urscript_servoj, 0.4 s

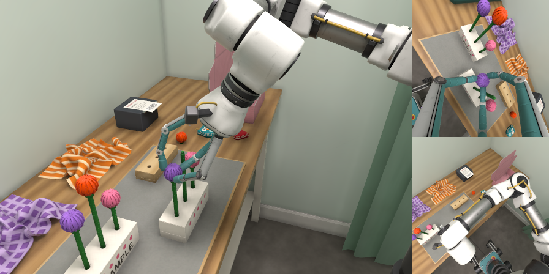R joints 110 9 -85 109 -107 90 -34, 486 151 995, 52 14 -85, 62 -74 26, 25, tips 0 -14 196, 22 10 199, -12 14 198. Torso joints 270. Camera 205 543 1362, 41 -75 -51, -88 -48 -1
servoj([1.9179, 0.1612, -1.4765, 1.8997, -1.8656, 1.5725, -0.5972])
rq_move(219)
set_thumb([0.000, -0.014, 0.196])
set_index([0.022, 0.010, 0.199])
set_middle([-0.012, 0.014, 0.198])
set_torso([0.270])

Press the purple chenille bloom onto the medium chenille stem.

servoj([1.9255, 0.1612, -1.4685, 1.8858, -1.8449, 1.5810, -0.6141])
rq_move(241)
set_thumb([0.000, -0.006, 0.194])
set_index([0.003, 0.001, 0.194])
set_middle([0.001, 0.001, 0.192])
